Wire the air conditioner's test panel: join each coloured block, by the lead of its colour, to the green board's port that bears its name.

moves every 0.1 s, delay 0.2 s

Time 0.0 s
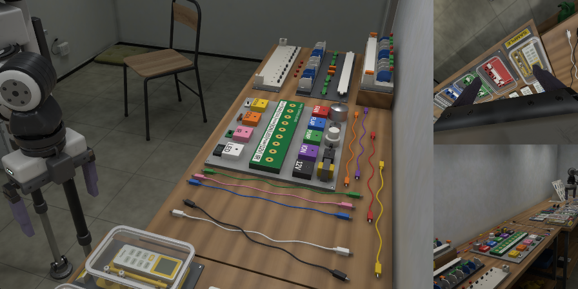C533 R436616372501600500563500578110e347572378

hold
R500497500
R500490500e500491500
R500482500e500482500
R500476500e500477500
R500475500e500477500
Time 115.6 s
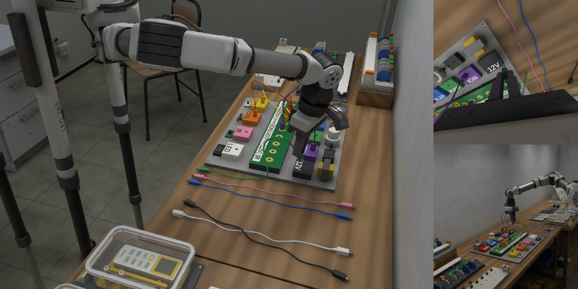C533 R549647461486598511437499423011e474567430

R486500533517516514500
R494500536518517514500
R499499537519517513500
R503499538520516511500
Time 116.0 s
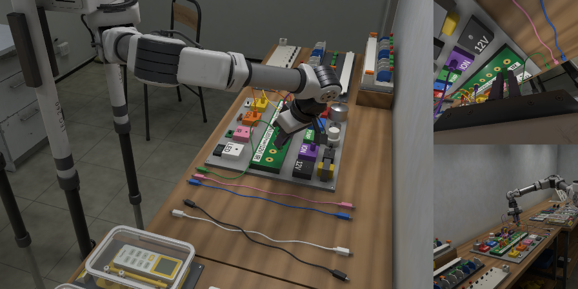C533 R540647473470587539420499440011e473574428

R506500536519516509500
R506500528515513506500
R504500518510508504500
R501500509505504502500
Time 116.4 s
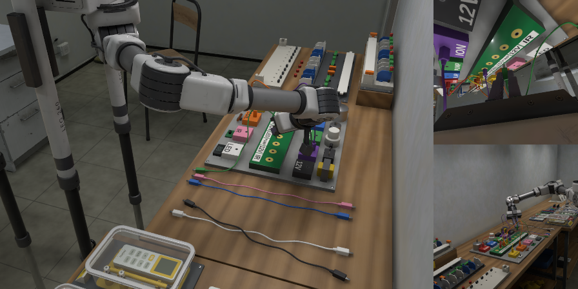C533 R541647489470567568408499461011e474586426

R500500503
hold
hold
R501510502
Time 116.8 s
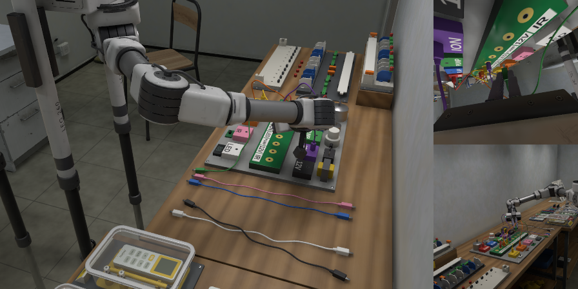C533 R542647494474559577405499468011e473591426

R502519504
R502520503
R501516501
R500511500
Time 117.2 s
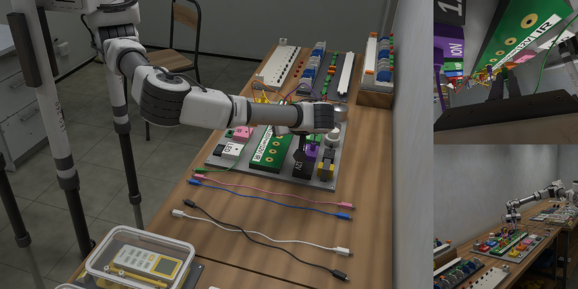C533 R542651495473559577405499468011e474593427

R500507500
R500506500
R500506500
R500507500
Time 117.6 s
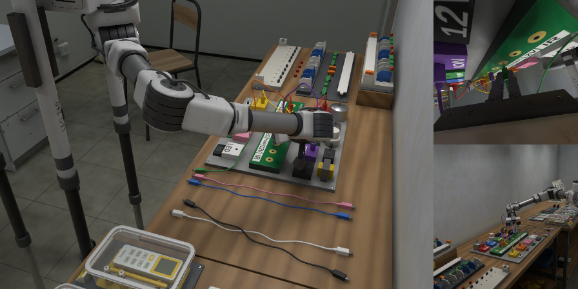C533 R543656495473559577405499468011e475596427

R500510500
R500511500
R500512501
hold
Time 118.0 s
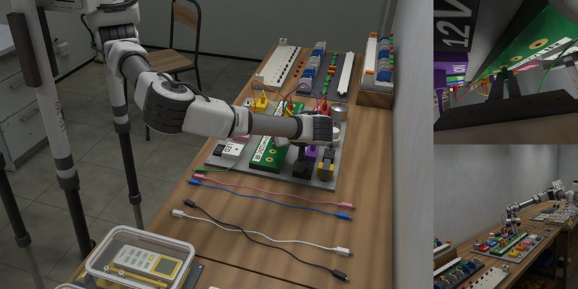C533 R543658495473558577405499468011e476597427

R500511501
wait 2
R500505500
R500500500
R500499500
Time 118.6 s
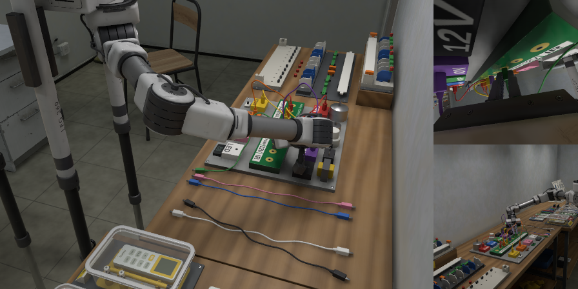C533 R543658495473557577405499468011e476598427

hold
hold
R500499499500500500511
hold
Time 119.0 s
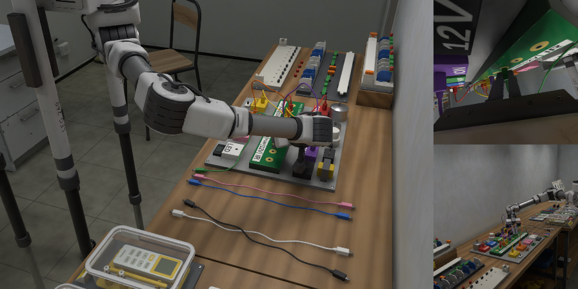C533 R543658495473559576405499468011e475597427

hold
hold
R503499494
R507497482
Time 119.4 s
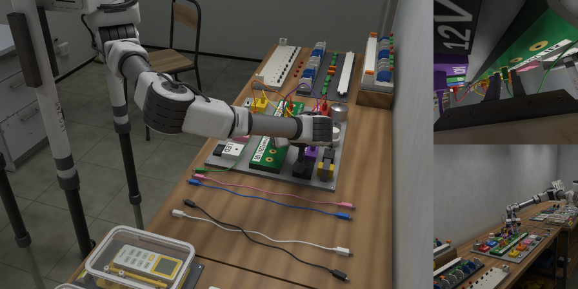C533 R543658495474559576405499468022e475597427

R507495474499496499500
R504495474496488498500
R498497481494481497500
R493499490492476495500
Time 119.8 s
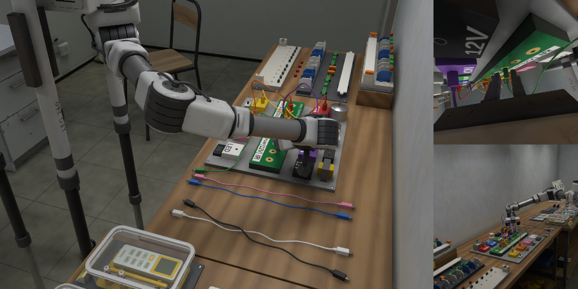C533 R545657488472559576406499466022e476596428

R490500495491473493500
R488500496492472492500
R488501496493472492500
R489501496494473491500
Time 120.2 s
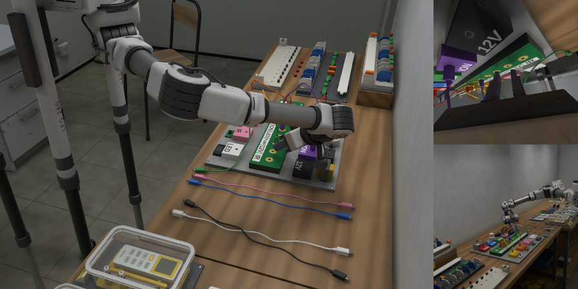C533 R542656483455569556422500437022e484591432

R489500496494473490500
R490500496495473490500
R490500497497472490500
R490500497498473489500
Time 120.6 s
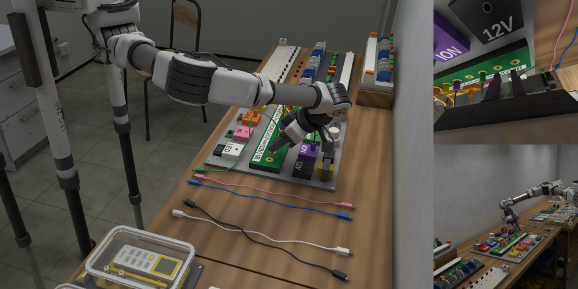C533 R537656481448580528454501411022e487584434

R489500496499473488500
R489500496501473488500
R490500497502473489500
R490500497503473489500
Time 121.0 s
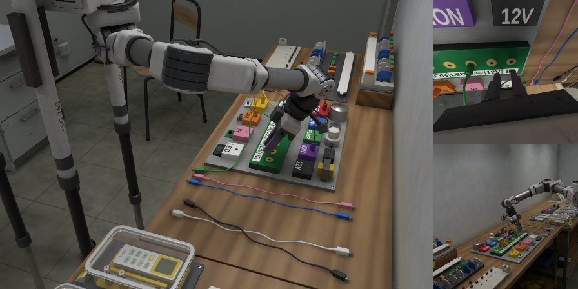C533 R534656480454588507488501401022e485578434

R490500497504473489500
R490500497505473490500
R490500497506474490500
R490500497507474490500
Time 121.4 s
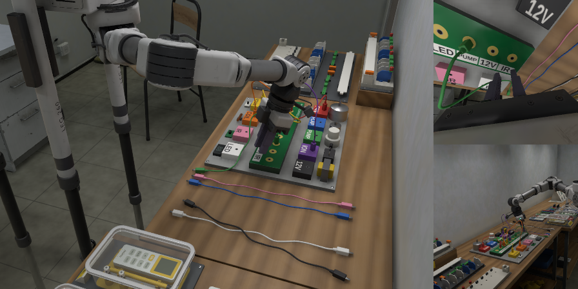C533 R529656478472596492534502406022e477575429

R489501498508473491500
R489501498509473492500
R490500498510473493500
R490500498510473494500
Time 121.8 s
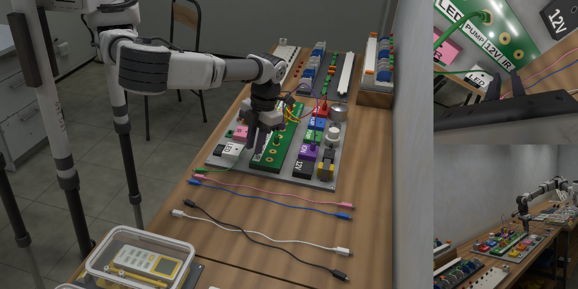C533 R524657477490599494569502427022e464575424

R490500498511473495500
R489500498512473496500
R489500498512473497500
R489500498512473498500
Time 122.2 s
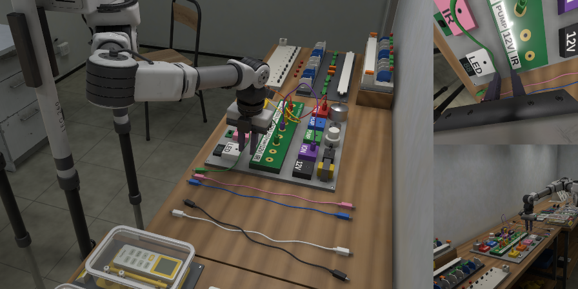C533 R520657476500600506592503461022e450579419

R490500497512473499500
R490500497512473500500
R489500498512473501500
R489500498512473503500
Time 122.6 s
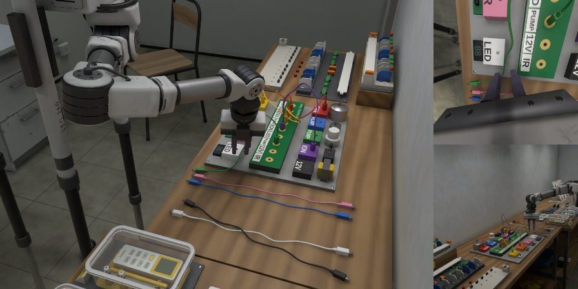C533 R515656475497597523600503500022e439587417

R489500497511473504500
R489500497511472505500
R489500497510472506500
R489500497509473507500
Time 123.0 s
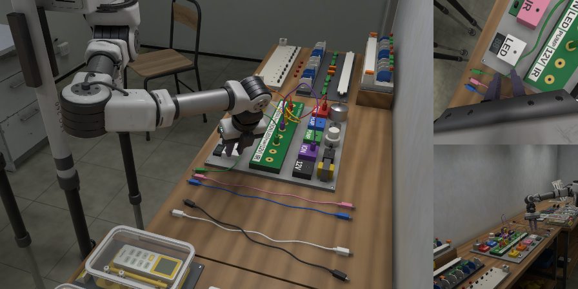C533 R510656474482592536592502540022e439593417

R489500497509473508500
R488500497508473508500e525498504
R488500496507473509500e532478505
R489499496506473510500e538464509
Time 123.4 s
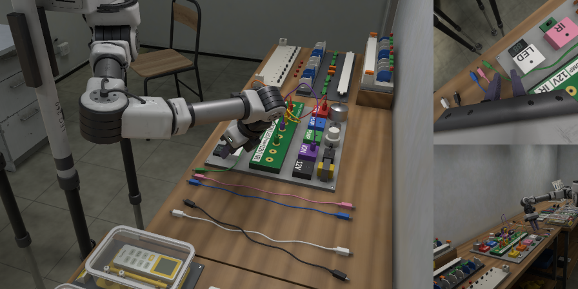C533 R505656473458583537568502574022e447597418

R489499496505473511500e541468513
R489499495503472511500e538471515
R490500496502476509500e533480515
R493499497501483507500e526482514
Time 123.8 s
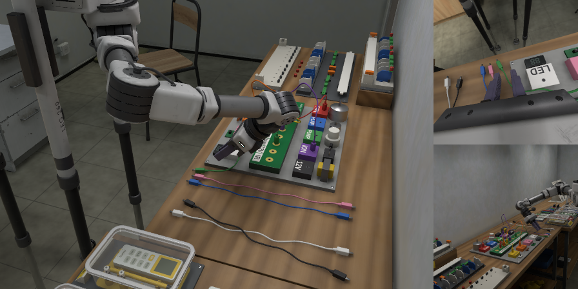C533 R500656471434572522533501594022e462585421

R496499498501490504500e515487509
Re506494504
hold
hold
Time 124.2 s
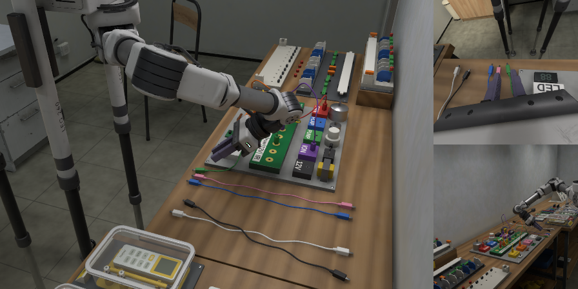C533 R497656470424564504506501600022e473578427

hold
R496505501
R490509501500501500500
R483512502500502500500
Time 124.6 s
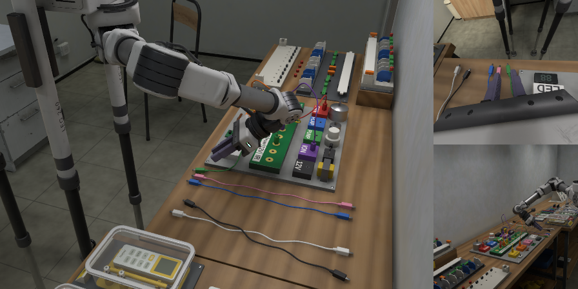C533 R497656470423564504505500600022e473577427

R479514503500502499500
R483519503
R490522502
R496519501
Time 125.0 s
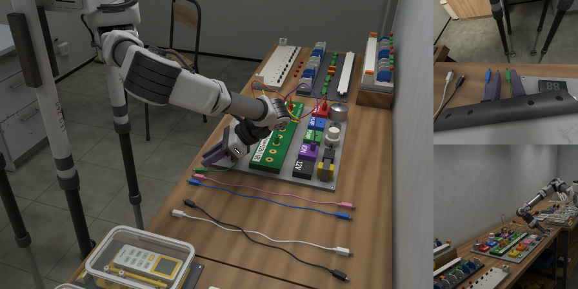C533 R490662471424565505508501600022e469580425

R499514500
R500507500
hold
hold
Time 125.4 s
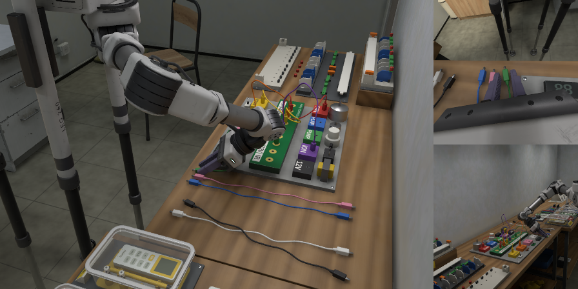C533 R488669471424565506508500600022e469585424

R500502500500501500478
hold
R500502500500500499500
hold
hold
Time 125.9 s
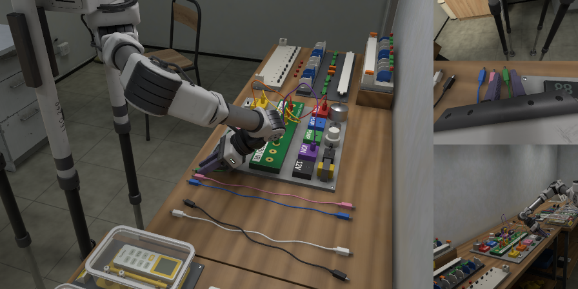C533 R488669471424564506508500600022e469585424

hold
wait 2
R500489499
R500474499499501498500e492478499
R500459500499504495500e481466497
